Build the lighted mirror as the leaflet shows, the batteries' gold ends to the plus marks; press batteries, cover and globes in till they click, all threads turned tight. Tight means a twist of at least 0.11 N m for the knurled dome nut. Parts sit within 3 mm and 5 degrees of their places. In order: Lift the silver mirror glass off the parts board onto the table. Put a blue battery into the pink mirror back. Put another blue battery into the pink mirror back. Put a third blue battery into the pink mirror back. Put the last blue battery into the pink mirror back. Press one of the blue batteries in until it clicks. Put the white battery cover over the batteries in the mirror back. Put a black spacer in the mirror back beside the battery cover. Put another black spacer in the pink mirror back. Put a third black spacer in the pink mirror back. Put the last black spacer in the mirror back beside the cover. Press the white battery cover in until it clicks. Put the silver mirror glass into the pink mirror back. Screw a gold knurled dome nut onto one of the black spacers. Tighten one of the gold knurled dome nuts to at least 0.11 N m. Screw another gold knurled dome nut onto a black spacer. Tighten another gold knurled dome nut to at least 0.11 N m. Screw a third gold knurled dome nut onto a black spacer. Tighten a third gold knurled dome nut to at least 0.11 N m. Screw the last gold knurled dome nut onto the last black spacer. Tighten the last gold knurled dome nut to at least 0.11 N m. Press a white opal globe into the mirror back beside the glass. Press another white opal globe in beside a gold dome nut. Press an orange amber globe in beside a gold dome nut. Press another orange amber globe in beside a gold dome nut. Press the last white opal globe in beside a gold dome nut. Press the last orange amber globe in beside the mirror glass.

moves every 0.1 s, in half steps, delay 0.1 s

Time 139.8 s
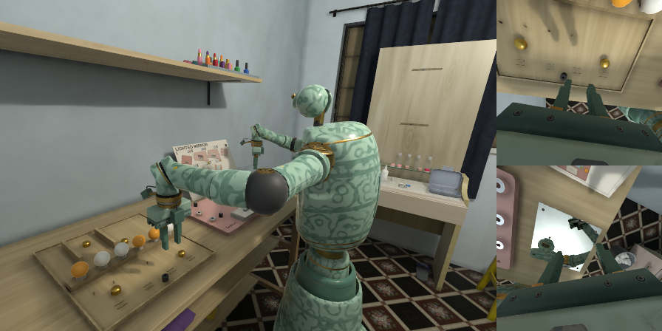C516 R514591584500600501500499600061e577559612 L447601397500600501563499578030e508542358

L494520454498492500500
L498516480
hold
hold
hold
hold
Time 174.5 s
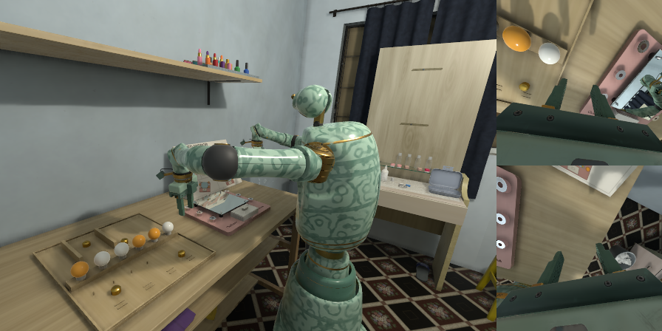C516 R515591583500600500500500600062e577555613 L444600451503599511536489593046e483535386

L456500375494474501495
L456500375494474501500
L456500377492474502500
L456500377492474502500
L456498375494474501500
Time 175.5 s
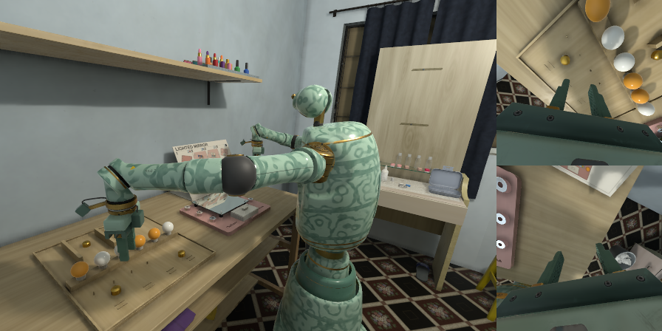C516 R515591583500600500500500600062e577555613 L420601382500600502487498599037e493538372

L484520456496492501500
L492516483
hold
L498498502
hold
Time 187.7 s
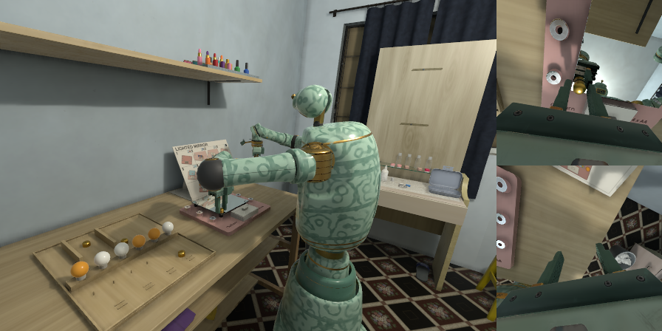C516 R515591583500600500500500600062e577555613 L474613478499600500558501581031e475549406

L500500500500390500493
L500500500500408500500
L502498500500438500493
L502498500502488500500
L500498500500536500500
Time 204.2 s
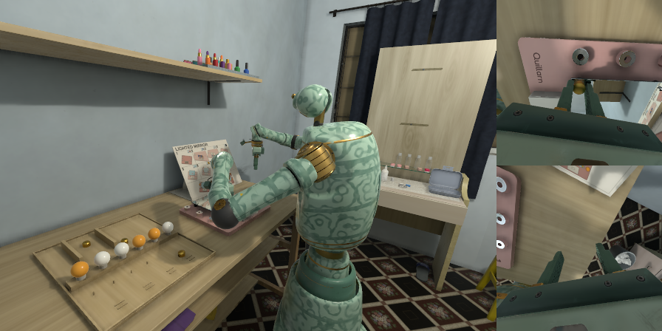C516 R515591583500600500500500600062e577555613 L474613478499600500431500572022e485581410

L500500500500426500500
L502500500500406500500
L502498500500396500500e490478490
L502498500502396502500
L502498500500394502500
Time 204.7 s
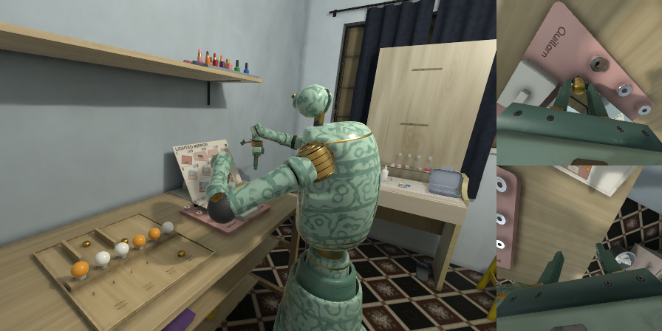C516 R515591583500600500500500600062e577555613 L474613478499600499401499513030e482576408

L500498500500396500500
L500500500500394500500
L500500498500394500500e492480493
L502498498502394500500
L502498500502396500500
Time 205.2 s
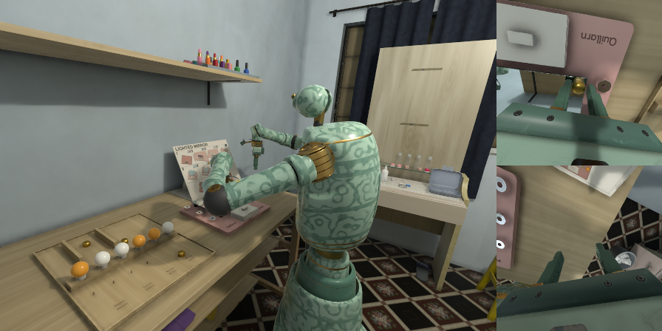C516 R515592583500600500500500600062e577555613 L474613478499600500441499419030e480569407

L502498500500396500500
L500498500498396500500
L500498500500394500500
L500498500500394500500e496484499
L502498500500396500500
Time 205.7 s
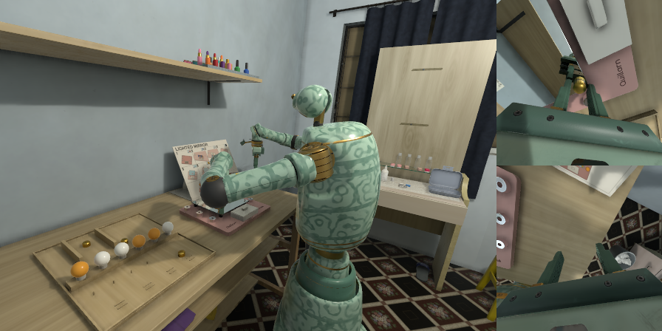C516 R515591583500600500500500600062e577555613 L474613478499600500534500406030e478563406

L502500500500394500500
L502500500500396500500
L500498500500396500500
L500498500500396500500
L502498500500394500500
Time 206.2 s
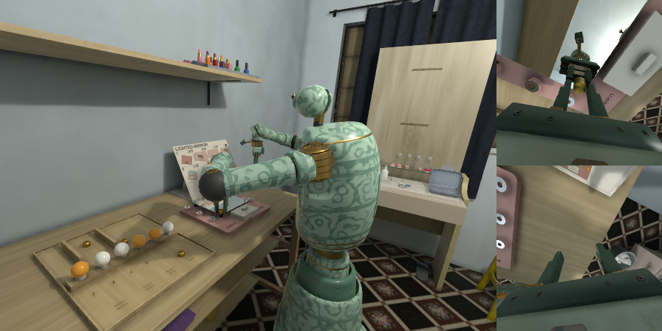C516 R515591583500600500500500600062e577555613 L474613478499600500597501474030e477557406

L502498500500394500500
L500498500500398500493
L500500500500416500500
L500500500500442500493
L500498500500490500500
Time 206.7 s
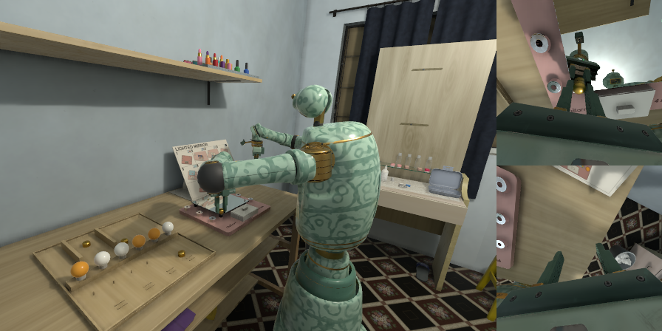C516 R515591583500600500500500600062e577555613 L474613478499600500585501552023e476551406

L500498500500536500500e502514498
L500498500500574500500
L500498500500598500493
L500498500500608500500
L500498500500610500500
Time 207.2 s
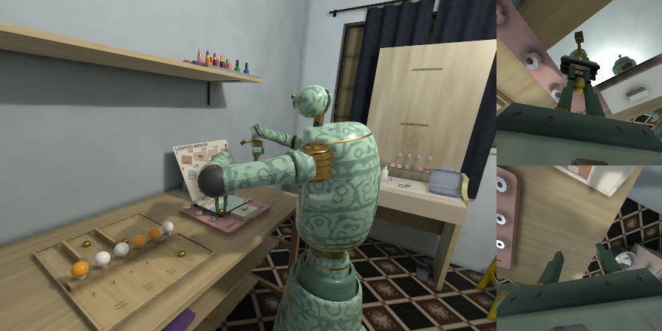C516 R515591583500600500500500600062e577555613 L474613478499600499598501518022e476554406

L500498500500612500500
L500498498500610500500
L500498498500610500500
L500498498500610500500e508528500
L500498500500610500500
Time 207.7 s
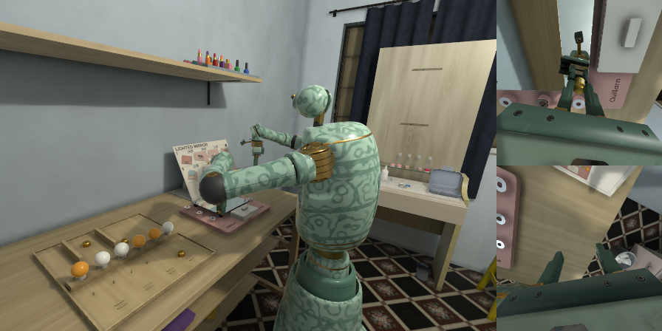C516 R515591583500600500500500600062e577555613 L474613478499600499559500419022e477560406

L500498500500610500500
L500498500500610500500
L500498498500612500500
L500498498500612500500
L500498498500610500500e509528504
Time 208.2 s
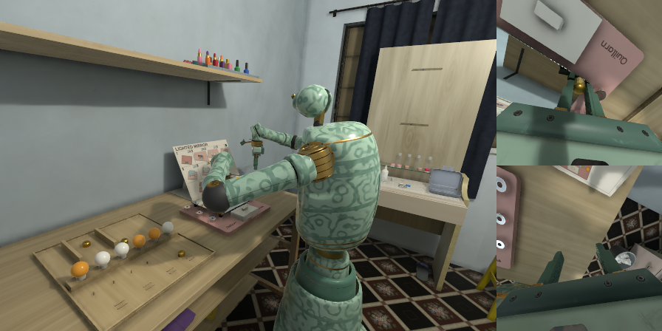C516 R515592583500600500500500600062e577555613 L474613478499600500462499408022e479566406

L500498500500610500500
L500498500500610500500
L500498500500610500500
L500498500500606500500e510528506
L500498498500588500500
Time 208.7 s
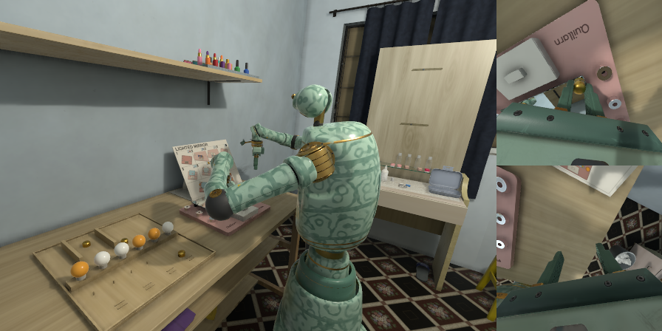C516 R515591583500600500500500600062e577555613 L474613478499600500404499473022e481573407

L500498500500564500500
L500498500500536500500
hold
hold
hold
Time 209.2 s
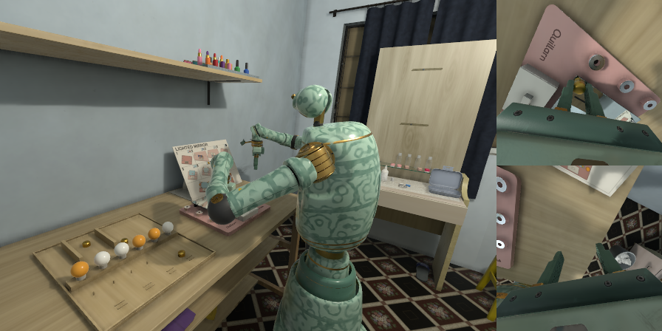C516 R515591583500600500500500600062e577555613 L474613478499600500403499523022e483577408

L500498498500530500500
L500498498500556500500
L500498500500544500500
L500498500500518500500
hold
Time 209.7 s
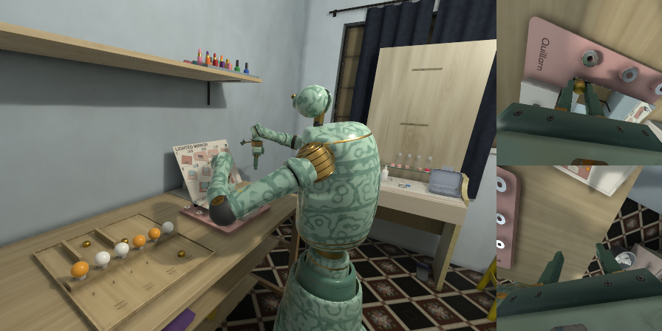C516 R515591583500600500500500600062e577555613 L474613478499600500412499547022e483578409

hold
L500498500500530500500e507512505
L500498498500556500500
L500498500500544500500
hold
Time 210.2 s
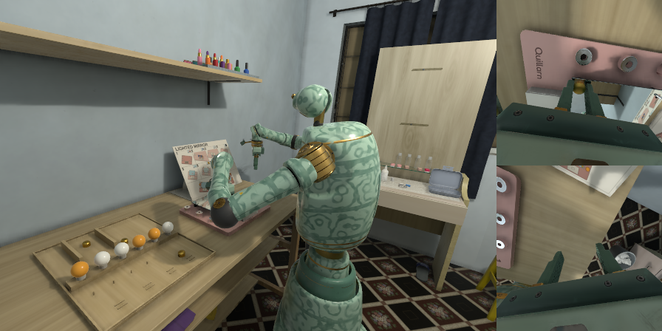C516 R515591583500600500500500600062e577555613 L474613478499600500427499568022e485581410

hold
hold
L500498498500480500510
L500498498500458500509
L500498500500434500500
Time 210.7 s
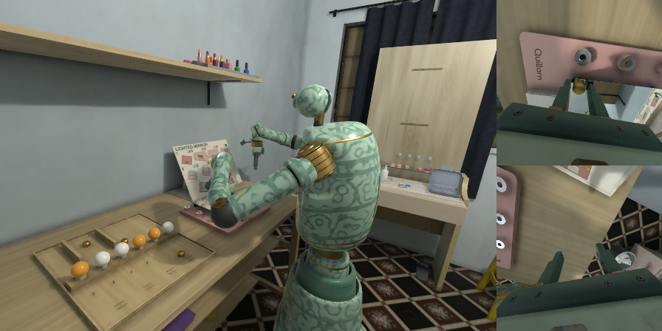C516 R515591583500600500500500600062e577555613 L474613478499600500423499564032e485581410

L502498500500418500500
L502498500500408500500e490482494
L502500500500410500493
L502500500500426500500
L500498500500450502493
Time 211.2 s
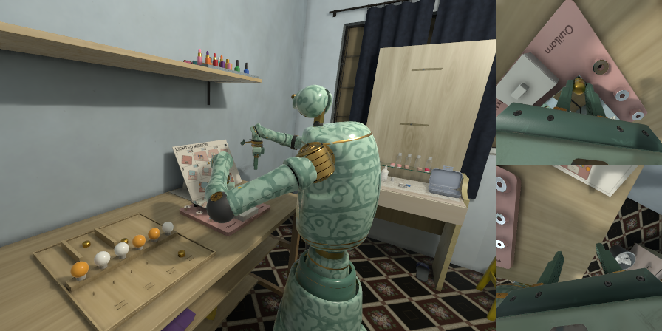C516 R515592583500600500500500600062e577555613 L474613478499600499400499494024e482575408

L500498500500484502500
L500498500500516500500
L500498500500542500500
L500498500500556500493
L500498500500552500500
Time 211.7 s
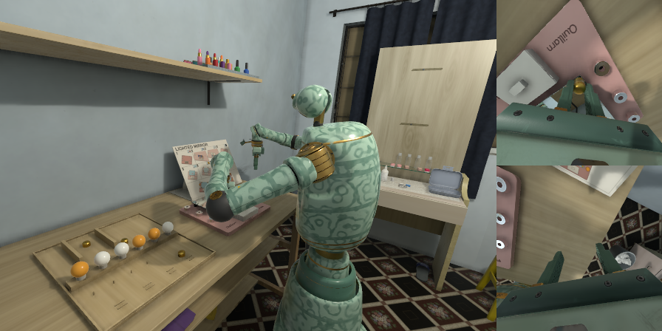C516 R515592583500600500500500600062e577555613 L474613478499600499400499499022e482574408

L500498500500538500500
L500498500500520500500
hold
hold
L500498500500480500510
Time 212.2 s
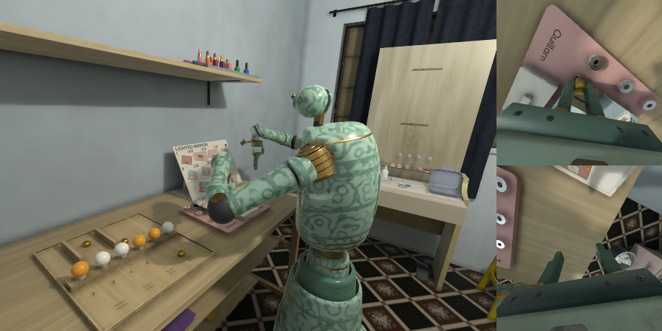C516 R515591583500600500500500600062e577555613 L474613478499600499403499522022e482576408

L500498500502454500509e499494496
L500500500502426500500
L502500498500408500500
L502498498500400500500
L500498500500396500500
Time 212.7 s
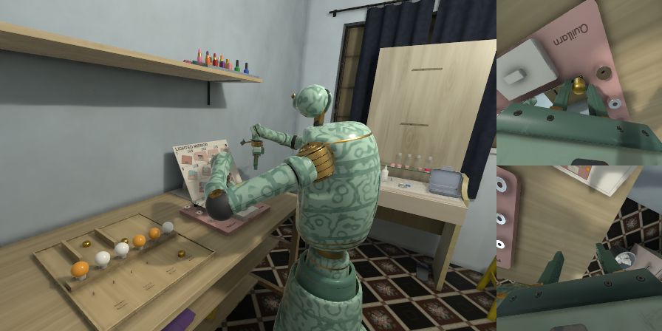C516 R515591583500600500500500600062e577555613 L474613478499600500403499474031e481573407

L500498500500396500500e493480497
L502498500500396500500
L502498500500396500500
L502500500500396500500
L500500500500396500500
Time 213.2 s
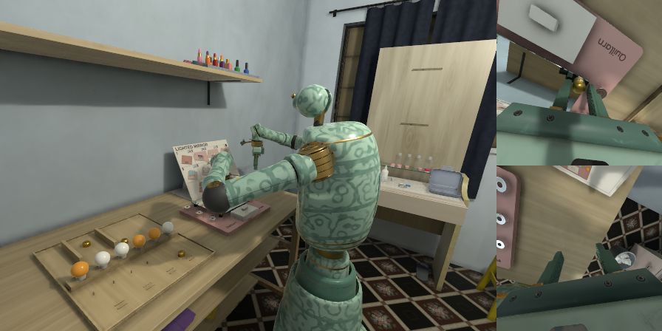C516 R515591583500600500500500600062e577555613 L474613478499600500465500406031e479567406

L500498500500400500493
L500498500500418500500
L502498500500444500493
L502498500500488500500
L502498500500534500493e502514502
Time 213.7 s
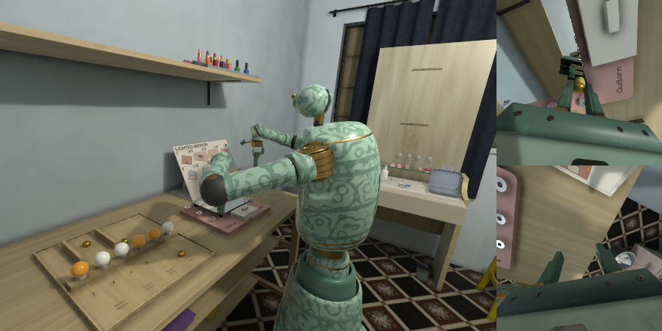C516 R515591583500600500500500600062e577555613 L474613478499600500543500410022e478561406

L502498500500570500500
L502498500500594500493
L502498500500602500500
L502498500500604500500
L502498498500604500500
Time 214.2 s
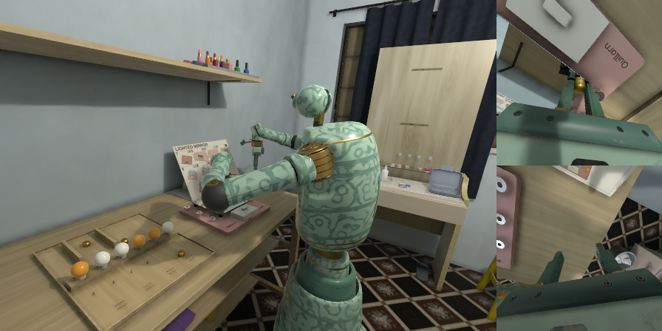C516 R515591583500600500500500600062e577555613 L474613478499600500472500404021e479565406

L502498498500604500500e509528504
L502498498500602500500
L502498498500604500500
L502498498500604500500
L500498498500600500500
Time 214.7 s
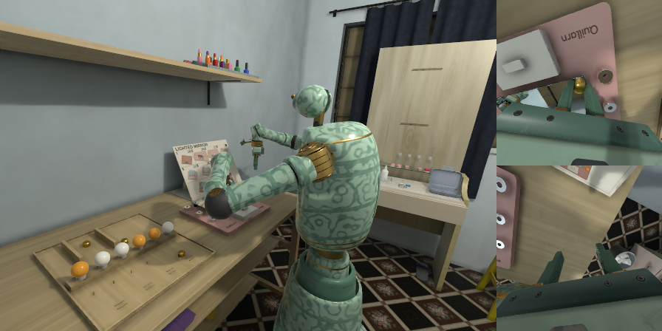C516 R515592583500600500500500600062e577555613 L474613479499600500406499467021e481572407

L500498498500584500500
L499498496500560500500e509518504
L499498496500532500500
hold
hold
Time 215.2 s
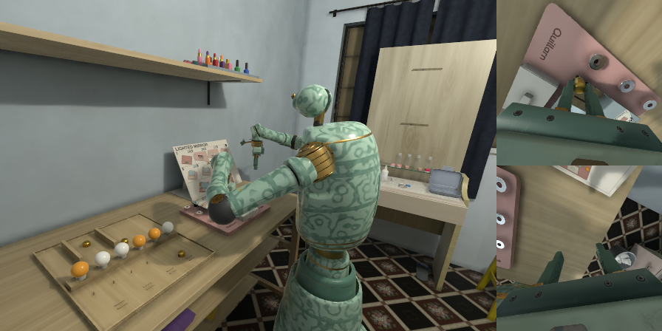C516 R515591583500600500500500600062e577555613 L474613479499600500403499523021e483577408

L499498496498530500500
L499498496498556500500
L499498496500542500500
hold
hold
